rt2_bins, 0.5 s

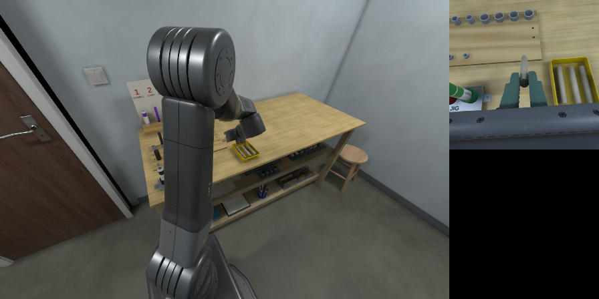R 466 -359 1000, 73 0 -68, 0 -100 -1, 12. Base. Camera -94 -40 1471, 68 -35 -65, -46 -89 0

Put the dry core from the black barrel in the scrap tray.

0 121 52 83 128 83 128 230 128 128 128
